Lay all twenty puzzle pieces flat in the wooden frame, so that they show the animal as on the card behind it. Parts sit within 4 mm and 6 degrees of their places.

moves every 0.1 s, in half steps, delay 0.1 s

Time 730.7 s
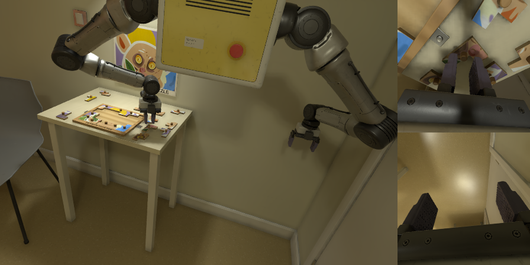C529 R639637484500600500598500479094e645567406 L457637500499600500595501532022e385561476

L500516500
L500530500
L500530500
L500522500500500500478e505506503
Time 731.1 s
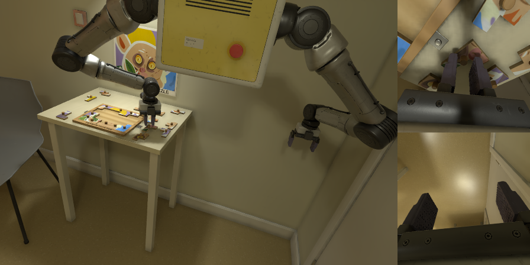C529 R639637484500600500598500479094e645567406 L457641500500600500595500532022e386563475

L500512500
L500504500
hold
hold
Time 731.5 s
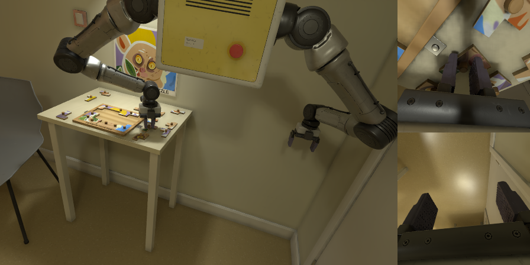C529 R639637484500600500598500479094e645567406 L457643500500600500595500532014e387564476

hold
L500496500
L500484500
L498470502500502500500
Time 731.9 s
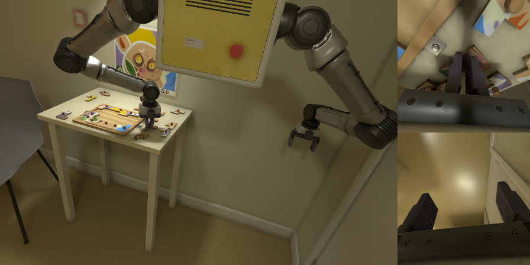C529 R639637484500600500598500479094e645567406 L457642500500600500595500532010e386563476

L485456503500512500500
L467452503500526500500
L439466505500544500500
L419484506500560500500
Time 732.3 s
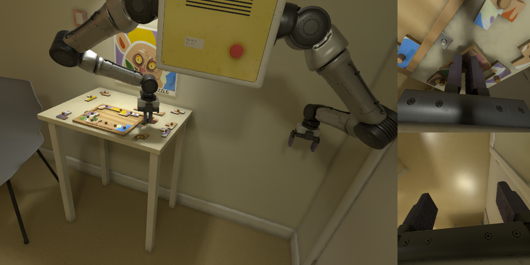C529 R639637484500600500598500479094e645567406 L452633501500600500598500518010e380552477

L410494508500568500500
L408498508498570500500
L410500508498570500500
L410500506500570500500
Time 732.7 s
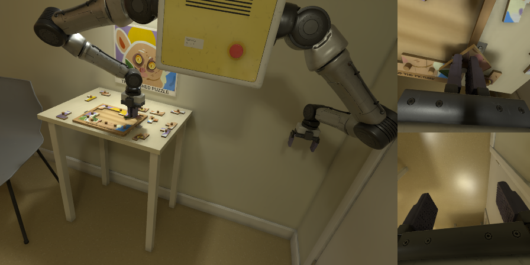C529 R639637484500600500598500479094e645567406 L433632502500600500595500468010e372535476

L410500508500568500500
L410500508500568500500
L410502508500570500500
L415504505500568500500
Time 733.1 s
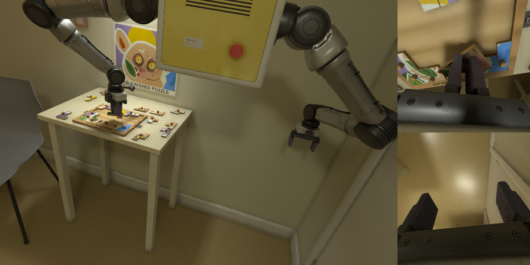C529 R639637484500600500598500479094e645567406 L413632504500600500566500425010e369522474

L437508504500550500500
L462514504500530500500
L484522500
L496526499
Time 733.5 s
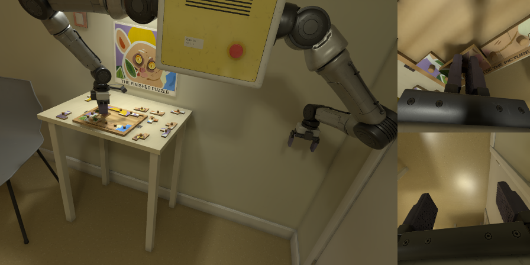C529 R639637484500600500598500479094e645567406 L401635505500600500539500408010e369521474

L502520500
L502510500
hold
L500500500500502500500
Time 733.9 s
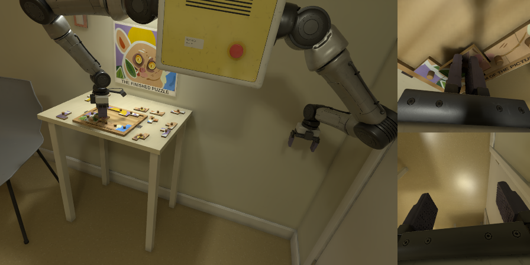C529 R639637484500600500598500479094e645567406 L401638505500600500539500408010e369523474

hold
hold
L500504502500498500500
L500510502500496500500
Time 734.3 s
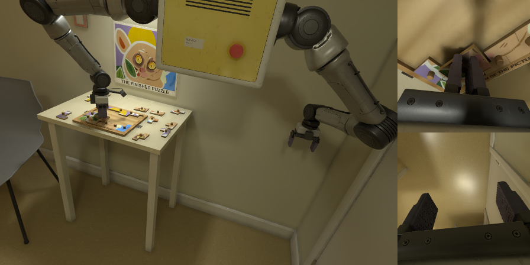C529 R639637484500600500598500479094e645567406 L401638505500600500538500408010e369524474

L500514500
L500514498
L498512498
L497506497
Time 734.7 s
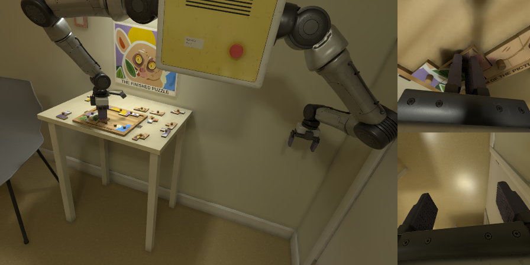C529 R639637484500600500598500479094e645567406 L401641505500600500540500408010e370526474

L498502498500498500500
hold
L500500500
hold
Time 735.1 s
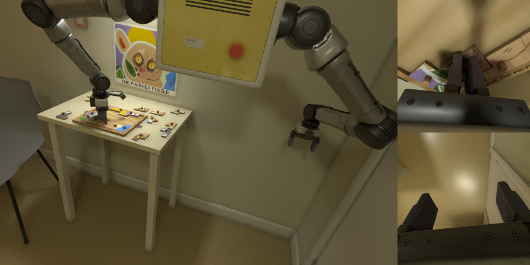C529 R639637484500600500598500479094e645567406 L401642504500600500541500409010e370526474

L500500500500500500510
L500500500500500500507
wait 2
L500498500
L500482500
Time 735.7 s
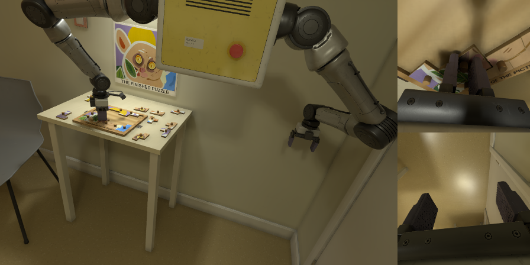C529 R639637484500600500598500479094e645567406 L401642504500600500541500409017e370526474

L502466502500500500505
L511462515500492500500
L528466531500482500500
L551478555500468500500
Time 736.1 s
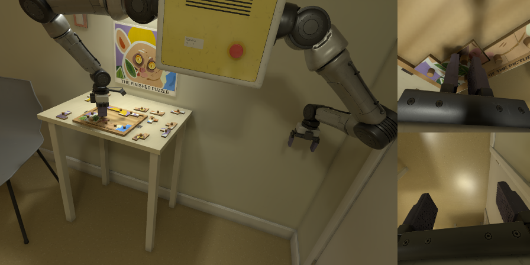C529 R639637484500600500598500479094e645567406 L402635506500600500545500410017e369522474

L569490575500456500500
L575496583500452500500
L575498583500452500500
L573500583500452500500e538570541
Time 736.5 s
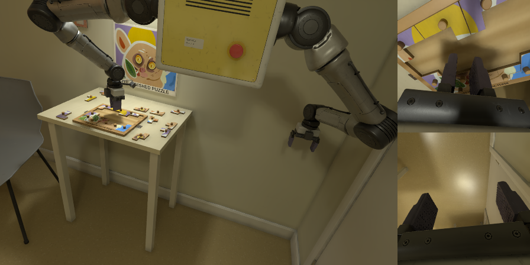C529 R639637484500600500598500479094e645567406 L417633522500600500571500429022e374535480

L575502585500452500500e545568547
L575504585502452500500
L572510578502454500500
L553518557500466500500
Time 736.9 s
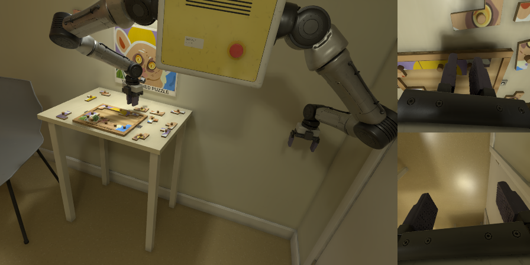C529 R639637484500600500598500479094e645566406 L433633541500600500591500459022e385550490

L531520534500480500500
L511514513
hold
L500500500500500500500
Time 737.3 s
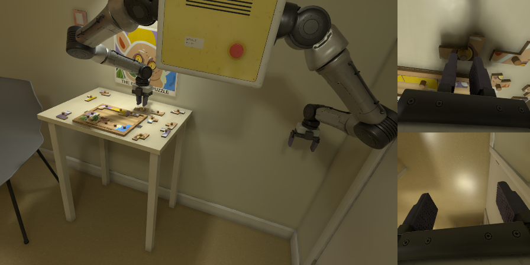C529 R639637484500600500598500479094e645566406 L439637547500600500596500472022e389555493

L500500500
L500502502
L498516500
L500530500
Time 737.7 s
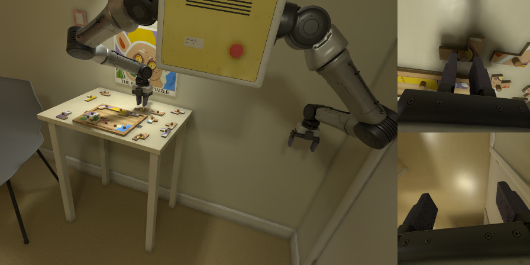C529 R639637484500600500598500479094e645566406 L439638547500600500596500472022e390556493

L500532500
L500522500
L500512500
hold
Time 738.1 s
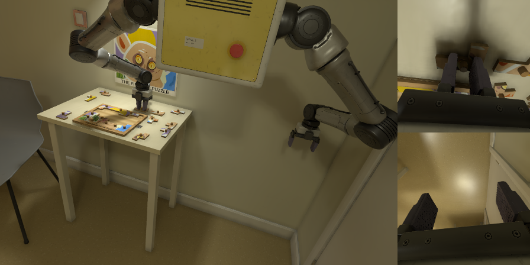C529 R639637484500600500598500479094e645566406 L439643547500600500596500472022e392558493

hold
L500498498500500500478
hold
hold
hold
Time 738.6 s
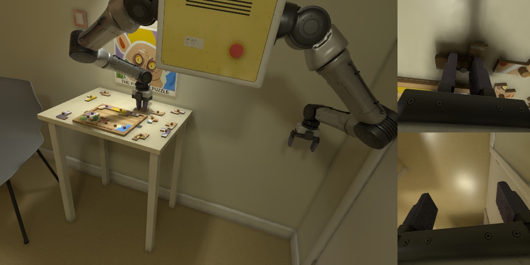C529 R639637484500600500598500479094e645566406 L439643547500600500596500472022e391558493

hold
hold
L500498502
L500486502
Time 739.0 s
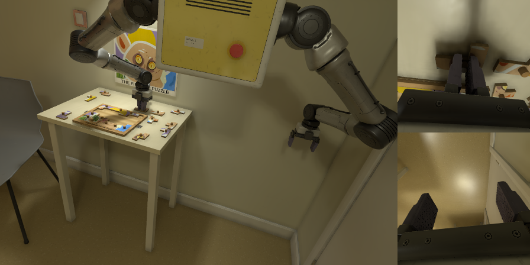C529 R639637484500600500598500479094e645566406 L439643547500600500596500472010e391558493

L498470500
L486456489
L473452473500502500500
L453466454
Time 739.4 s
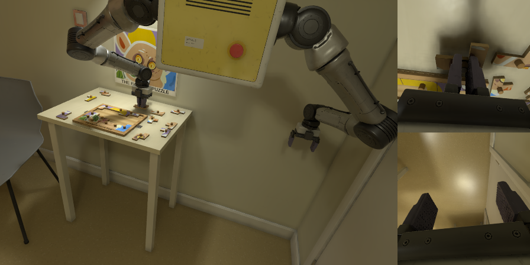C529 R639636484500600500598500479094e645566406 L437636546500600500596500472010e386552491

L438482439500504500500
L432494431500504500500
L430498431500504500500
L430500431500504500500
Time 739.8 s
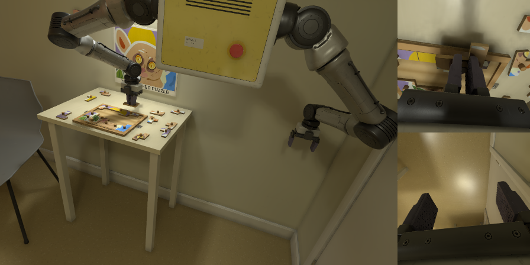C529 R639637484500600500598500479094e645566406 L424632532500600500595500469010e376539482

L430500431498506500500
L431504433
L435506436500504500500
L452510452
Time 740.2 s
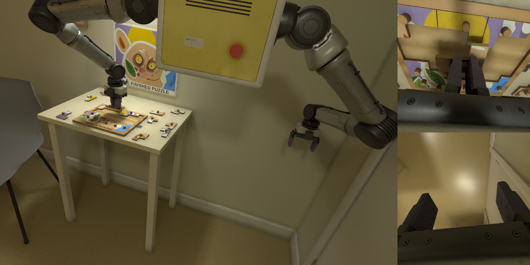C529 R639637484500600500598500479094e645566406 L409632517500600500594500466010e370526475

L472514471
L488520489
L497524497
L500520500
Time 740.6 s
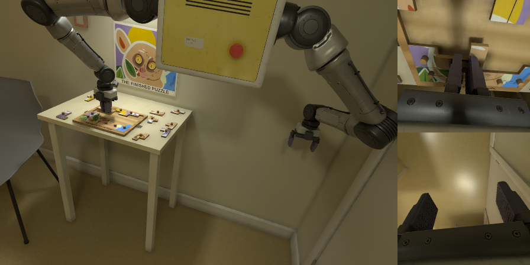C529 R639637484500600500598500479094e645566406 L403636512500600500594500465010e370526475

L500510500
hold
hold
L500506500500502500500
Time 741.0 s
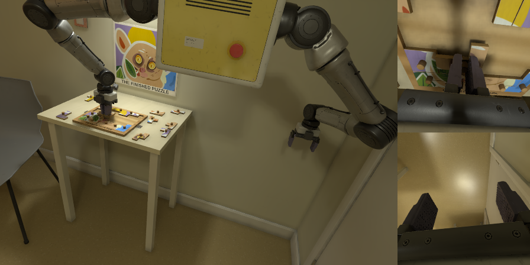C529 R639637484500600500598500479094e645566406 L403638512500600500594500465010e370527475

L500512500
L500514500
L500514500
L498510500
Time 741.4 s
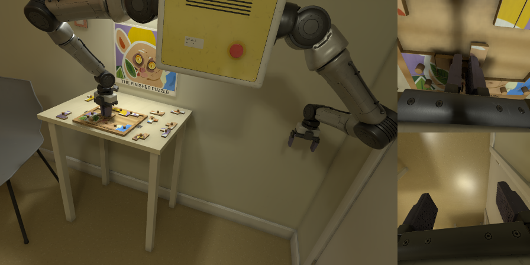C529 R639637484500600500598500479094e645566406 L403641512500600500593500464010e371530475

L498506498
L498502498
hold
hold
hold
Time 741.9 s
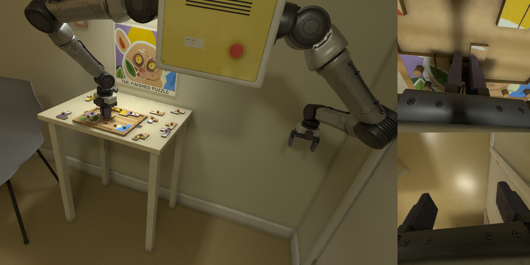C529 R639637484500600500598500479094e645566406 L403642511500600500593500464010e371530475

L500500500500500500510
L500500500500500500507
hold
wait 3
L500492500
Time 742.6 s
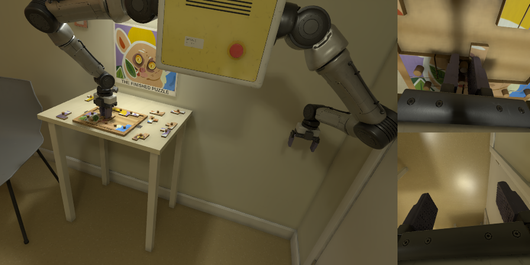C529 R639637484500600500598500479094e645566406 L403642511500600500593500464017e371530475

L500474500
L488462499500508500505
L468462497500520500500
L440472492500536500500
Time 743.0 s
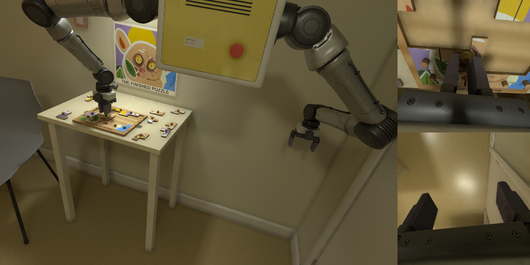C529 R639637484500600500598500479094e645566406 L400635511500600500591500458017e369523474

L410484488500556500500
L394492486500566500500
L396498486500564500500
L402500488500560500500
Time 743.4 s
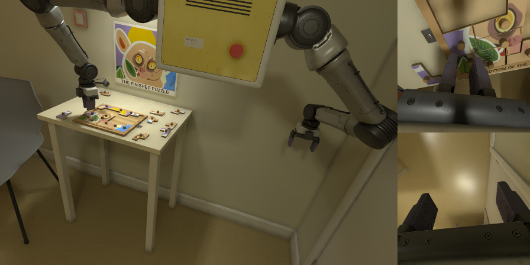C529 R639637484500600500598500479094e645566406 L379633508500600500564500423022e368514473

L409502487500558500500
L412506488500556500500
L420510490500552500500
L440516492500540500500
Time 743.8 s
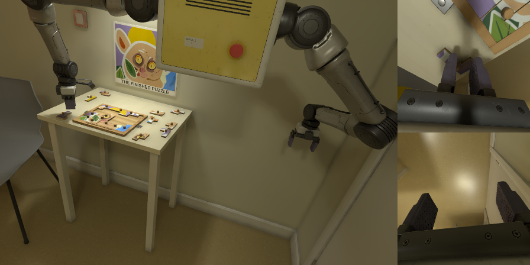C529 R639637484500600500598500479094e645566406 L360634506500600500528500404022e368513472

L461520493500528500500
L482514496
L494504499500504502500
hold
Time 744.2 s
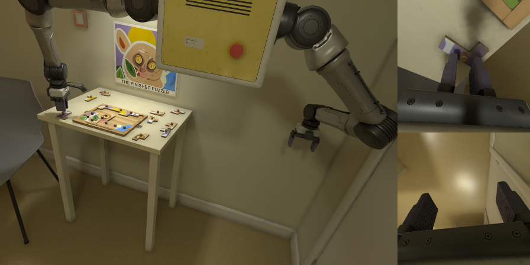C529 R639637484500600500598500479094e645566406 L355637505500600500515500401022e368517472

hold
L502516500
L502532500
L502532500
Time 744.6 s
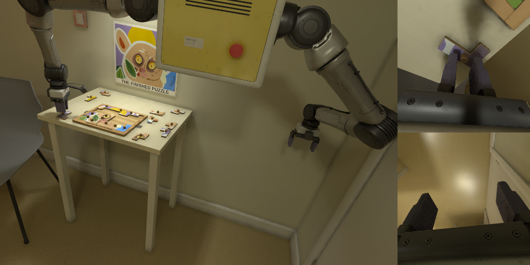C529 R639637484500600500598500479094e645566406 L355640505500600500515500401022e368520472

L500522500500500500478
L498512502
hold
hold
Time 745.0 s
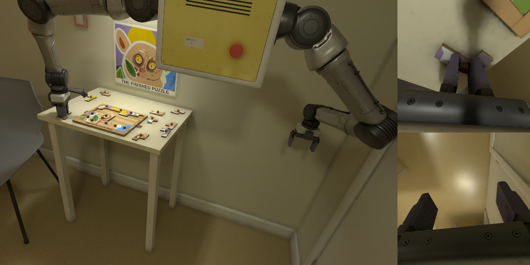C529 R639637484500600500598500479094e645566406 L355643505500600500515500401011e369523472

hold
hold
L500496500
L500484500
L504470501500498500500
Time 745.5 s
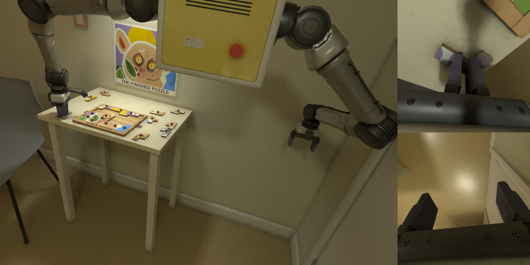C529 R639637484500600500598500479094e645566406 L355642505500600500515500401010e368522472

L520456503500490500500
L539452507500478500500
L563466512500464498500
L583484515500454498500
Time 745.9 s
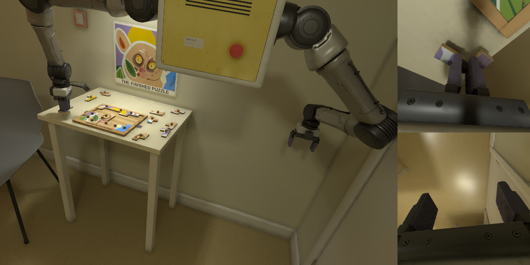C529 R639637484500600500598500479094e645566406 L361633506499600500527500404010e368512472

L595494516500450500500
L598498518500446500500
L602500519498440498500
L609500519498438498500
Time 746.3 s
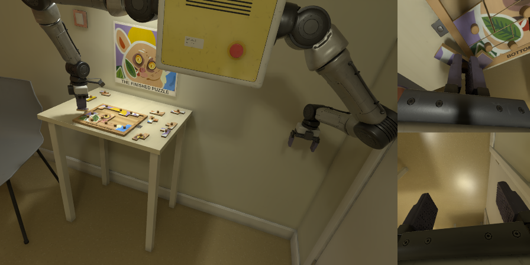C529 R639637484500600500598500479094e645566406 L381632510500600500561500421010e368515473

L611500519500438500500
L612502520500436500500
L612502522500436500500
L612500522500436500500e518562521
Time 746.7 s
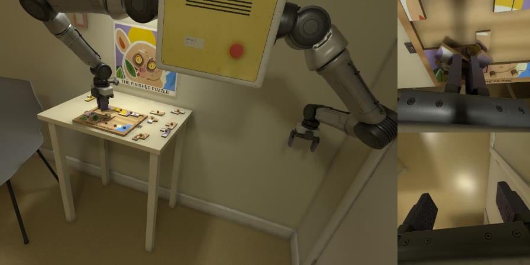C529 R639637484500600500598500479094e645566406 L405632514500600500591500458010e370526475

L612500522500436500500e523568524
L612504522500436500500
L599508515500444498500
L570510510500462498500
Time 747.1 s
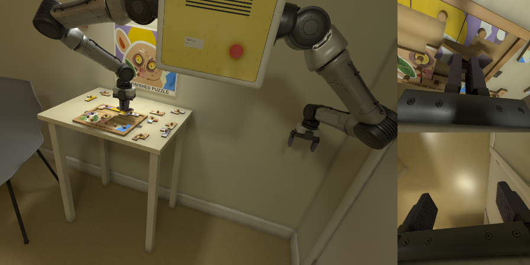C529 R639637484500600500598500479094e645567406 L430633519500600500600500504010e376542480

L537516507500478500500
L511522505500490500500
L502524500
L500518498
